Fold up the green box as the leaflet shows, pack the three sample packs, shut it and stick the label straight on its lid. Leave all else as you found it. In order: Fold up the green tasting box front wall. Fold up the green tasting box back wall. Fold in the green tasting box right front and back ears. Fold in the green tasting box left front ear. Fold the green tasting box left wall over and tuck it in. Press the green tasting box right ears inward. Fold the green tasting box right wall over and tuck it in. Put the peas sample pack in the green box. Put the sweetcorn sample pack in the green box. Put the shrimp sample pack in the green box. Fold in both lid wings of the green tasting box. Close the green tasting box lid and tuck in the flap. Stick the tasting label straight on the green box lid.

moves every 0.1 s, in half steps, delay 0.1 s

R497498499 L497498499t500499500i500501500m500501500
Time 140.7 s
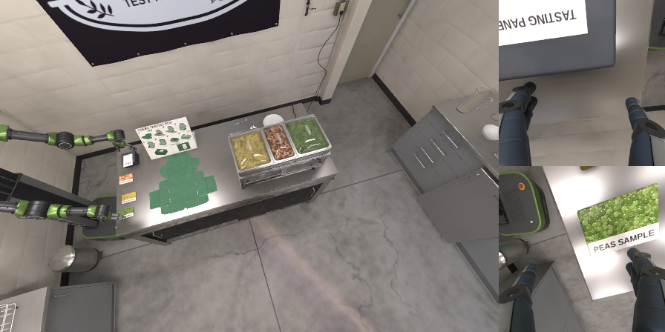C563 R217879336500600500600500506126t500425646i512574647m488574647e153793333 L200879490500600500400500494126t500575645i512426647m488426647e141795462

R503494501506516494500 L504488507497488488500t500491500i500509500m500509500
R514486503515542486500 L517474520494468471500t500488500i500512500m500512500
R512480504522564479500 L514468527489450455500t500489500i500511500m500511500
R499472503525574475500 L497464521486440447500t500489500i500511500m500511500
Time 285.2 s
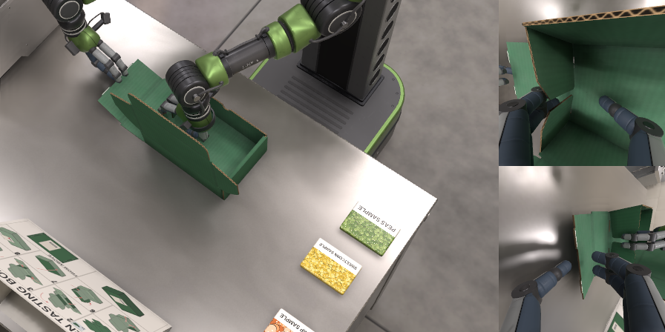C566 R416926502558567454553426459030t500476646i512523646m488523646e463864569 L456928470463588529569547446057t500534644i512460647m488459647e540858504

hold
R500500500
R500500502
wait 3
R509506493494500495500
R515512488491500489500
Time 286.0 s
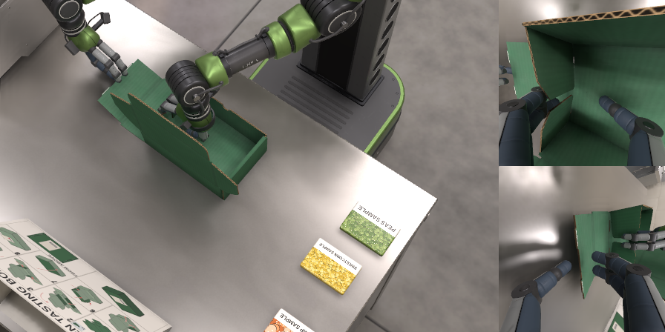C566 R416926502558567454553426459030t500476646i512523646m488523646e463864569 L456928470463588529569547446057t500534644i512460647m488459647e540858504

R522512482
R527500479
R531468477498500498500
R533432476
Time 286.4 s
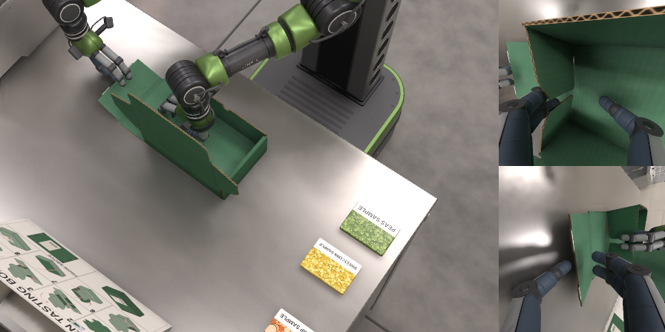C566 R419928499562562452549422461030t500476646i512523646m488523646e463864569 L456928470463588529569547446057t500534644i512460647m488459647e540858504

R535408474
R540402470
R546406465 L503512506506500505500
R555412458 L506512505507500509500
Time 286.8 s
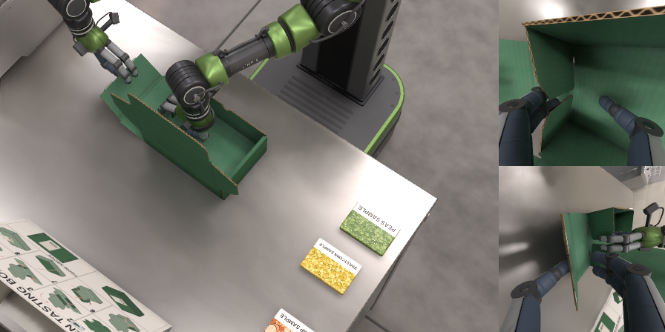C566 R424915495561562452549422461030t500475646i512523646m488523646e467866569 L456928470463588529569547446057t500534644i512460647m488459647e540858504

R564422451t500502499 L506510505509500511500
R570432446 L506510503509500511500
R577446440502500502500 L506510505509500509500
R582458437504500504500t500502499 L506510505509500509500
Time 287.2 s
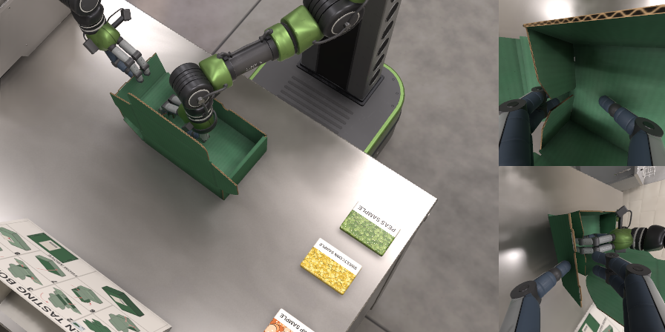C566 R434902487561562452549422461030t500475646i512523646m488523646e470866567 L456927470459586531567551447057t500533644i512460647m488460647e542859504

R586472435505500507500t500502500
R584484437505498509500
R559492454
R526498481502500502500 L503512506504500502500
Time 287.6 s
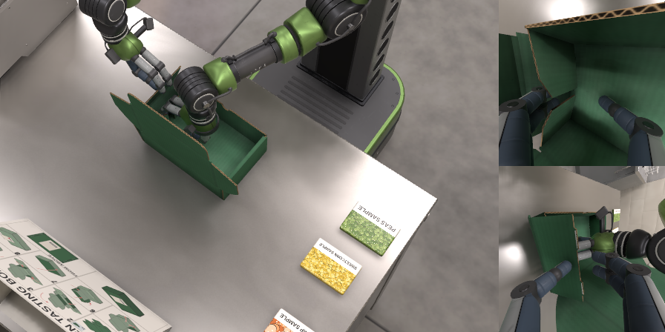C566 R448896477559566454552425459029t500476645i512523646m488523646e475866563 L456927470457584533566555448056t500533644i512460647m488460647e543859504

R471504523498500496500 L506510505511500511500
R427512560495500493500 L508506503520500522500
R398528583493500491500 L510504501525500531500
R391544588 L512502499528500533500
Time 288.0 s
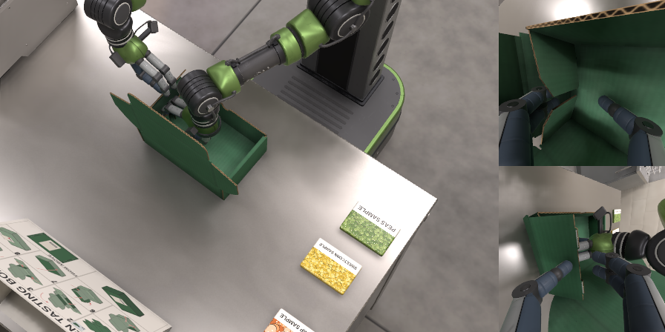C566 R447896477559566454552425459028t500477645i512523646m488523646e474866563 L457927469453580537563560450056t500533644i512460647m488460647e545860503

R389544590496500496500t500499500 L512500497528500535500
R394534587498500498500 L514498498528500535500
R424518564 L513496495526500533500
L513496495523500529500
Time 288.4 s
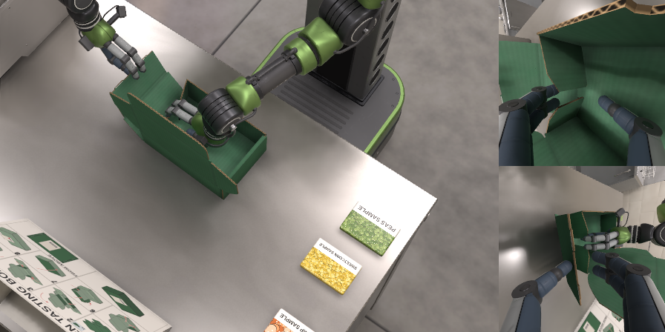C566 R428903492562562452549422462029t500477645i512523646m488523646e468866568 L458926469439564548550577461056t500533644i512460647m488460647e551863501

R490502513500500500500
Lt500515501i500492500m500492500
R502498500 Lt500513501i500495500m500495500
Lt500518500i500492500m500493500
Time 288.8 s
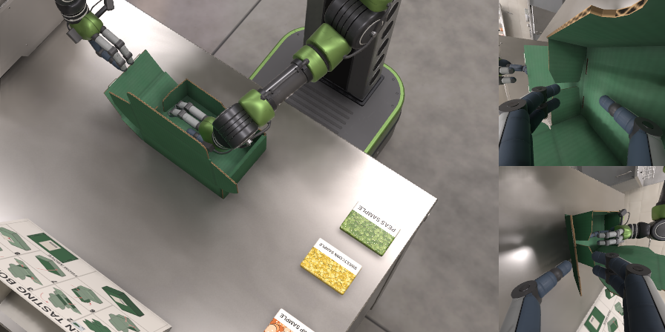C566 R423904496562562452549421462029t500476645i512523646m488523646e465865569 L459925468432551553540586468058t500535645i512460647m488459647e554863500

Lt500520500
Lt500522499
L502500500500500500500t500523499
Lt500524498
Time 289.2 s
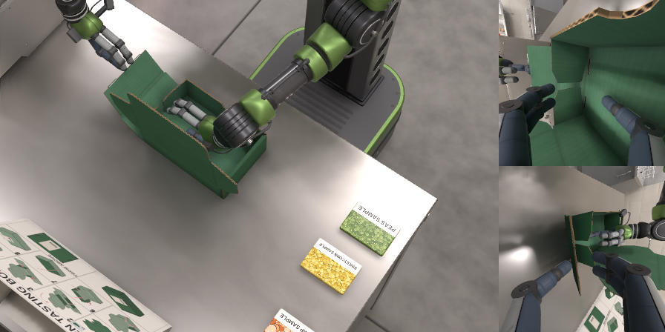C566 R423904497562562452549421462029t500476645i512523646m488523646e465865569 L459924468432550553539586468069t500539646i512452647m488453647e554863500

Lt500525498
Lt500525497
Lt500525497
Lt500526497
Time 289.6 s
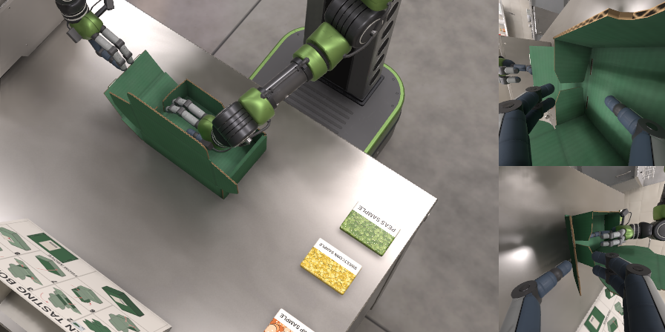C566 R423904497562562452549421462029t500476645i512523646m488523646e465865569 L458923469432550553539586469074t500543646i512452647m488453647e554863500

L506518497t500526496
R501498494 L508528497t500526496
L509532495t500527496
Lt500529496
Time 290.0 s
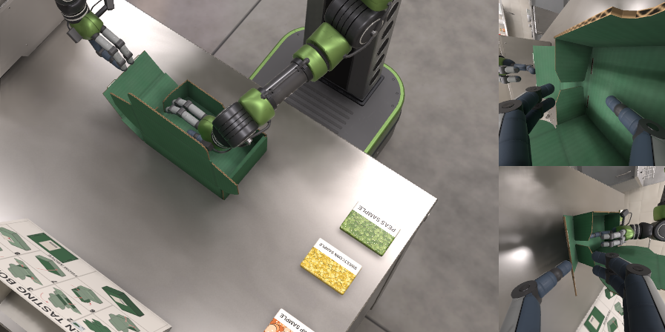C566 R423904496562562452549421462029t500476645i512523646m488523646e465865569 L458923468432550553539586468074t500544645i512452647m488453647e553863500

L506526499502500500500t500532495
L504524498t500535495
Lt500537494
Lt500539493
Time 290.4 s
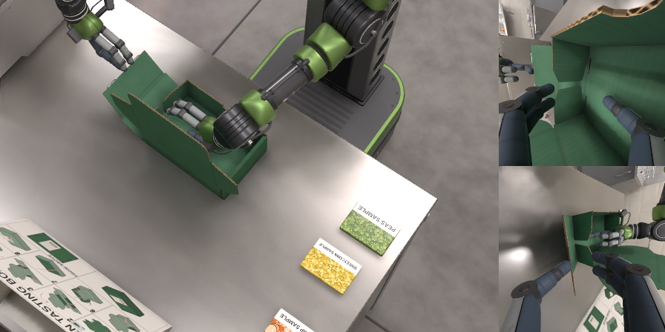C566 R423904496562562452549421462029t500476645i512523646m488523646e465865568 L459924468432550553539586469071t500540645i512452647m488453647e553863499

Lt500541493
Lt500541492
R498502496
R497502494
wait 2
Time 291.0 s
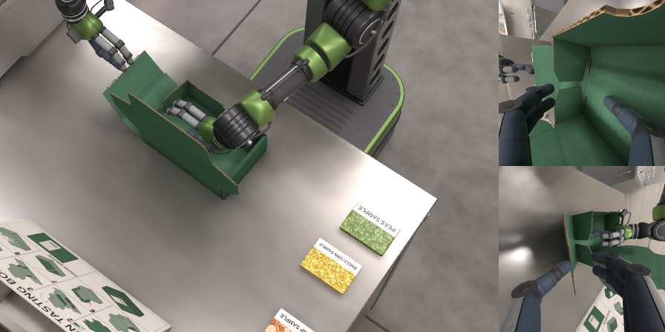C566 R423904496562562452549421462029t500476645i512523646m488523646e465865568 L459924468432550553540586469072t500541645i512452647m488453647e553862499

hold
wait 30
Rt500492500i500508500m500508500 L506510499t500505501i500505500m500504500
Rt500491500i500509500m500509500 L506492499t500498501
L515466492t500496500
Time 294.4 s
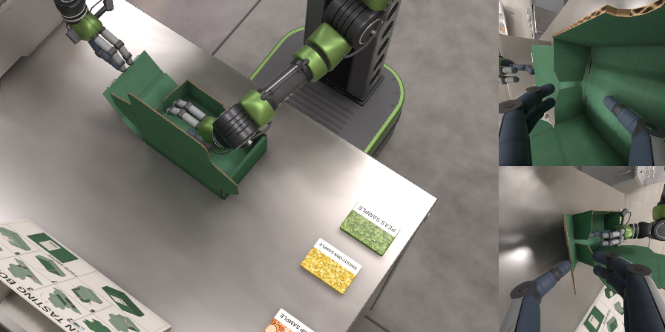C566 R423904496562562452549421462035t500473645i512526647m488526647e464865568 L459924468432550553540586469070t500541646i512454647m488454647e553863499

R502500500500504498500t500496500 L522438486504496498500t500495500i500505500m500504500
R503502508503522488500 L526438487527474489500i500505500m500504500
R501510512506544479500 L527460489555450476500t500495500i500505500m500505500
R494516513511560471500 L525480489576432464500t500495500i500505500m500505500
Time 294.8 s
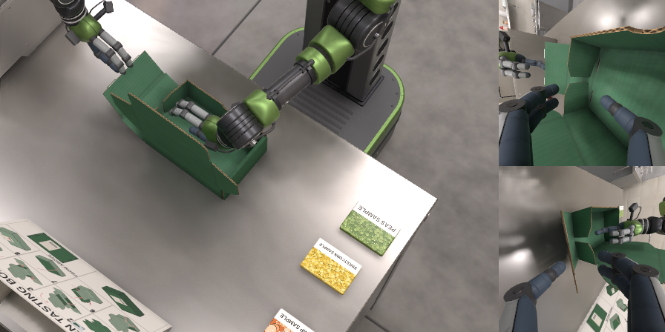C566 R422904495561560448543420458047t500467645i512532647m488532646e465865568 L461916465430549552545587480060t500536646i512459647m488458647e556864500

R491522511514568467500 L524488485585426459500t500495500i500505500m500505500
R489524509514570465500 L522492482587424457500t500495500i500505500m500505500
R489522507514570465500 L522492482587424455500t500494500i500505500m500505500
R491522507514570467500 L524492485589424456500t500494500i500505500m500505500
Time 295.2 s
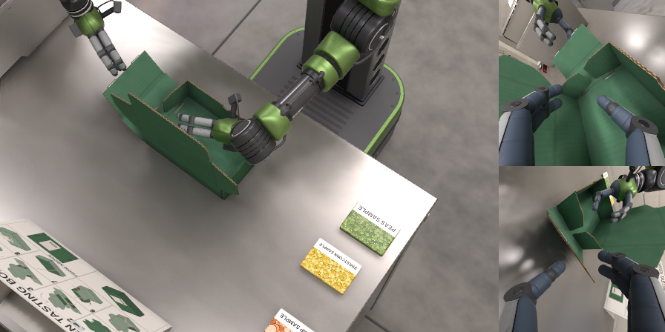C566 R420908496548554431508419442047t500467645i512532647m488532646e466867572 L465913462419543541558569543049t500530646i512465647m488464647e557863496

R493520509516570468500 L526490487590426454500t500494500i500505500m500506500
R493520509516570466500 L528490485592430454500t500494500i500505500m500506500
R491520509516568466500 L530488483592432452500t500494500i500505500m500506500
R489520509516568464500 L532488479594434450500t500494500i500506500m500506500
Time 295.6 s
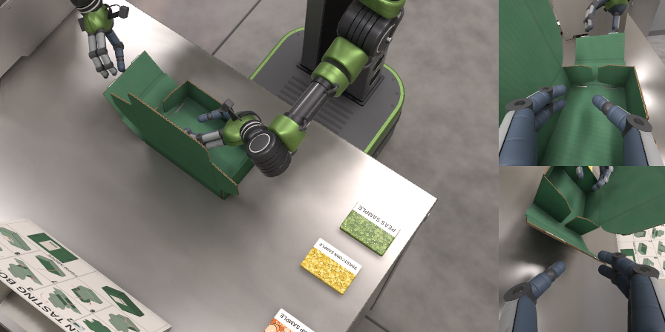C566 R418911497528554420468427440047t500467645i512532647m488532646e470869576 L469912459416547528541519589036t500523646i512470647m488470647e560864495

R489518509518568464500 L533486477596436450500t500494500i500506500m500506500
R491516509520566462500 L535484478598440451500t500494500i500506500m500506500
R493514509521566460500 L537482478600442451500t500494500i500506500m500506500
R491512511521564458500 L539482476600444451500t500494500i500506500m500506500
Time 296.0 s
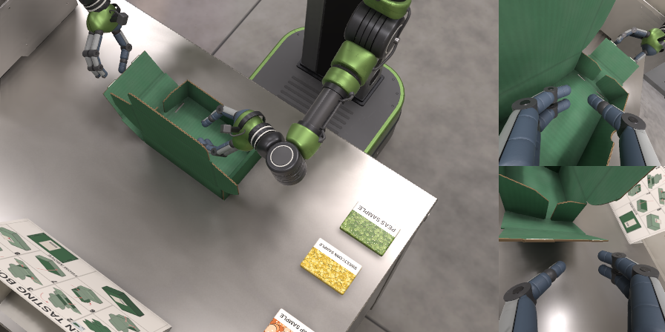C566 R415915498508559420432444452047t500467645i512532647m488532646e473870579 L474910455422556527502459591023t500516646i512476647m488477647e564865494

R491510511523564458500 L539482476602446451500i500506500m500506500
R490508513523562458500 L537484474602446451500i500506500m500506500
R490508513525562457500 L535486474602448451500i500506500m500506500
R490506513525560455500 L533488472604448451500i500506500m500506500
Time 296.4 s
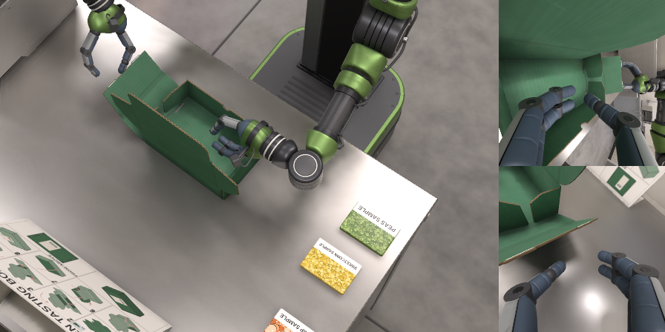C566 R413917500495569428408469477047t500467645i512532647m488532646e475871580 L480907451428559537461422548011t500511646i512483647m488483647e568866495

R490504513523560454500 L530490469604448453500i500506500m500506500
R490504513523560454500 L526492467604448453500t500497499i500502499m500503499
R492504513523562454500 L522496466604450453500t500500499i500503500m500503500
R492504513523562454500 L518500464606452453500
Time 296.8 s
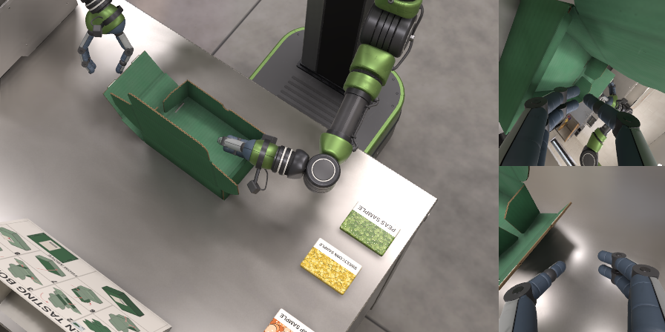C566 R411918502491580441400496509047t500467645i512532647m488532646e474870580 L485906446431552550434427484005t500510645i512489647m488489647e571867496

R493504511523560454500 L516504464604454453500t500501500m500501500
R493504509521556456500 L512506463599456459500i500501500
R495504509518550462500 L510510467586462465500
R499502508511534473500 L507520477559472476500
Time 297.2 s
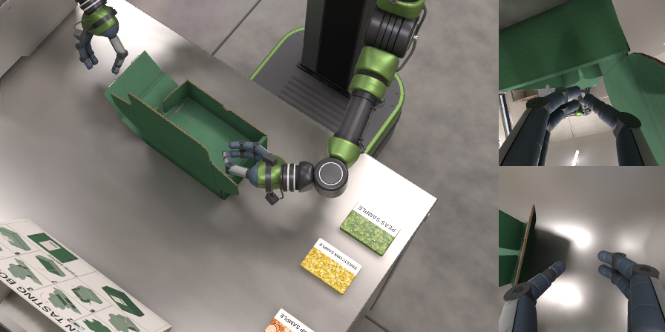C566 R410919504496589455411517543047t500467645i512532647m488532646e472870579 L487906439428537559431471434004t500511645i512490647m488490647e573867495

R502500504506518487500 L503532490
L502536498
L502536502
L502528502
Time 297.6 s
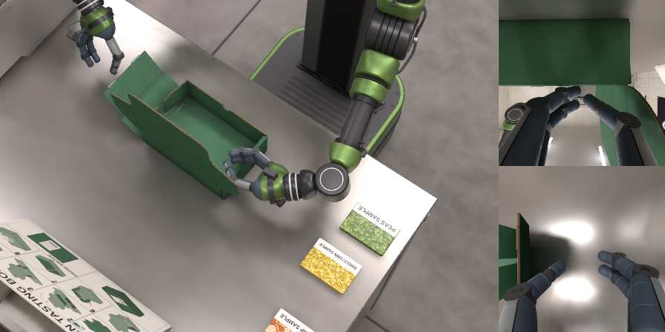C566 R409919505499591459419523553047t500467645i512532647m488532646e472870579 L488911437425531559436490424004t500511645i512490647m488490647e572866493

R502500502 L502526502
hold
hold
hold
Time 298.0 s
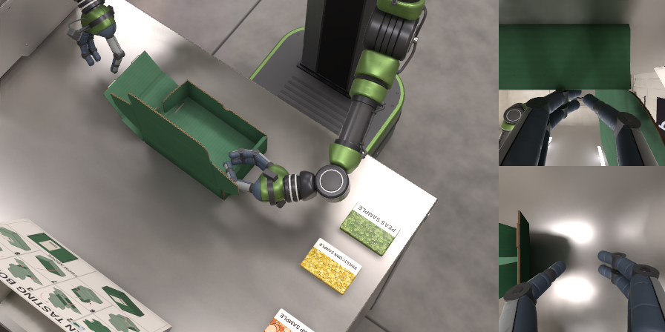C566 R410919506498591459419523553047t500467645i512532647m488532646e472870579 L488912437425531559436491423003t500511645i512491646m488490647e572865491

Li500499500
hold
L504522504
hold
hold
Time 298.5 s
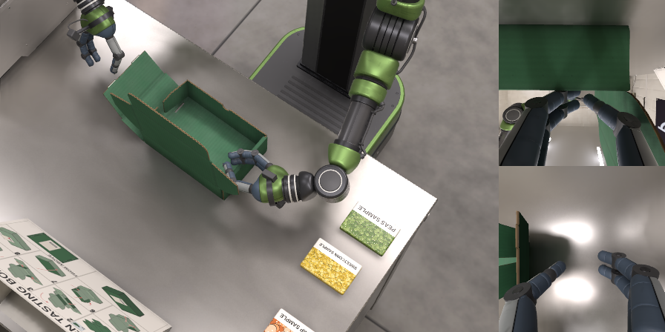C566 R409919506498591459419523553047t500467645i512532647m488532646e471870579 L487912437425531559436492423004t500511645i512490646m488490647e571865491

hold
R502498498
hold
Li500501501
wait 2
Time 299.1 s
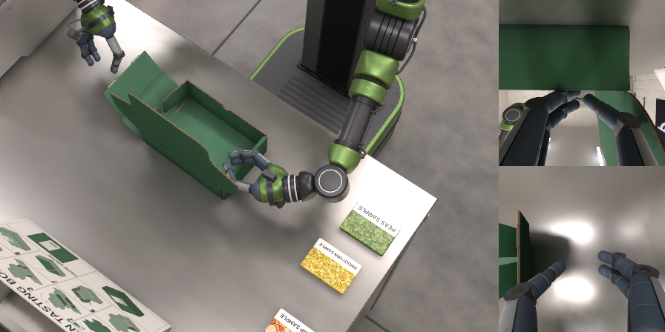C566 R410919506498591459418523553047t500467645i512532647m488532646e472870579 L487912437425531559436492423004t500511645i512489647m488490647e571865491

R523490478
R545478461500500502500
R560460448498500502500
R564444447496500504500
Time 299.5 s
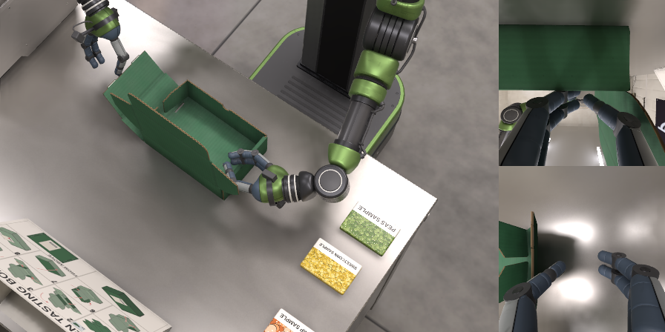C566 R414917502498591459418522553047t500467645i512532647m488532646e473870579 L487912437425531559436492423004t500511645i512489647m488490647e571865491

R566438447495500506500 Li500502499
R569440445495502508500t500499500
R571448444495502509500
R575456442495504511500
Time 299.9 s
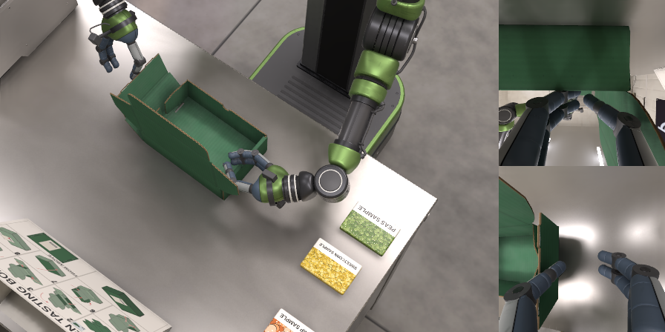C566 R425907494495590456418521553047t500467645i512532647m488532646e479872580 L487912437425531559436492423004t500511645i512490647m488490647e571865491

R579466438494504515500
R582478437492504517500
R582494437492504517500
R579512438494506517500
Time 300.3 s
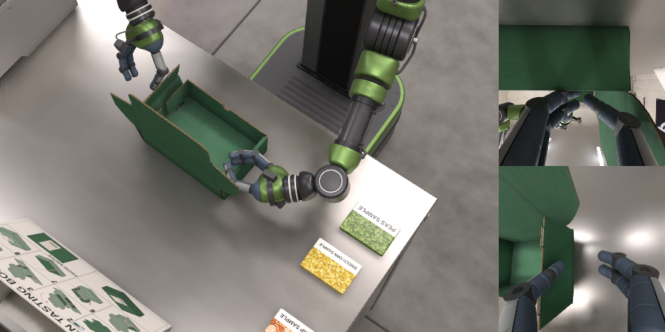C566 R438901484486587454418515555047t500467645i512532647m488532646e486873581 L487912437425531559436492423004t500511645i512490646m488490647e571865491

R570540447496508522500
R559566458495510524500
R543586477493510527500
R527596493493510527500t500497501
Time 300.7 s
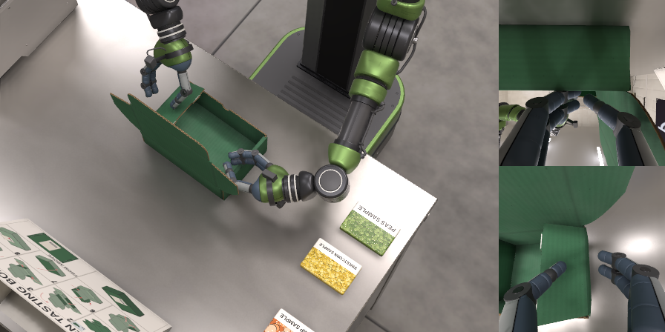C566 R449908475472583452419507558046t500469645i512532647m488532646e492874585 L487912437425531559436492423004t500511645i512490646m488490647e571865491

R509602511492508521500
R495598526492504515500t500497501
R483574528
R477550528
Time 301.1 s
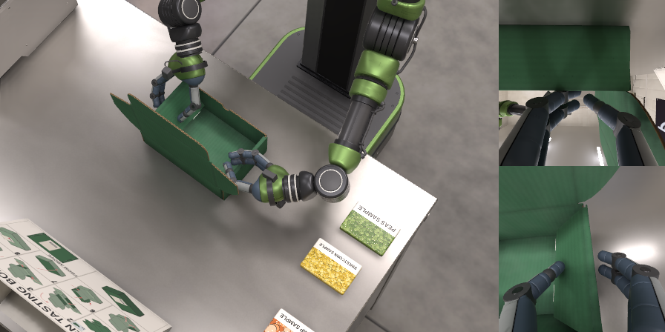C566 R450924477461577450421500562049t500465646i512532647m488532646e497875592 L487912437425531559436492423004t500511645i512490646m488490647e571865491

R478526518 Li500501501
R485512512t500502500
R494506503
R500504498t500504499 Li500501500
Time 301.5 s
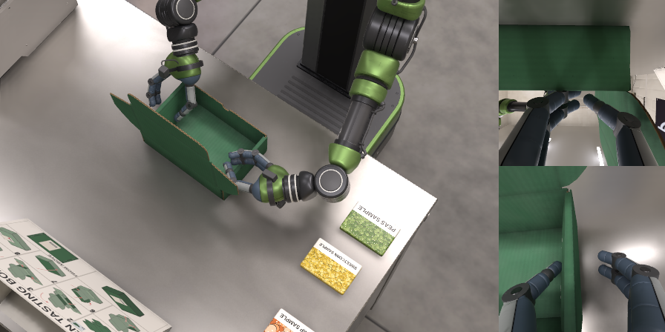C566 R447928480460576449421500561052t500462646i512532647m488532646e498875593 L487912437425531559437492423004t500511645i512490647m488490647e571865491

R513504487t500506499
R525504479t500507499
R523502478 Li500500499
R514500485t500504499
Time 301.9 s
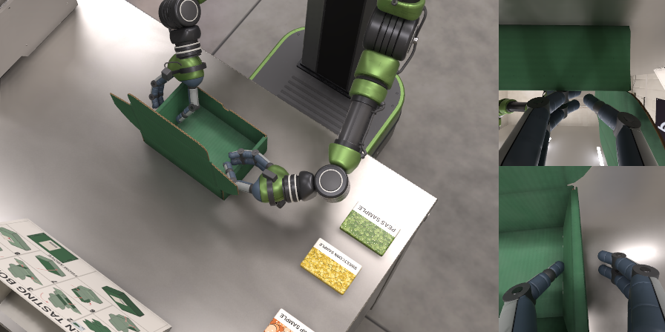C566 R450928479460576449421500562047t500467645i512532647m488532646e498875593 L487912437425531559437492423004t500511645i512490647m488490647e571865491

hold
hold
Rt500501500
hold
Rt500500501
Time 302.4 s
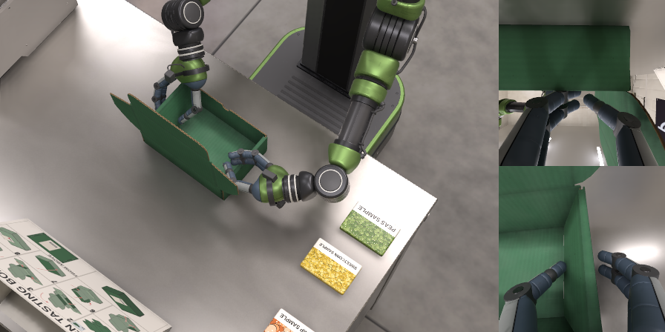C566 R451928478460576449421500562045t500469645i512532647m488532646e497875593 L487912437425531559436492423004t500511645i512490646m488490647e571865491

hold
R498504498
Rt500499500 Li500500501
hold
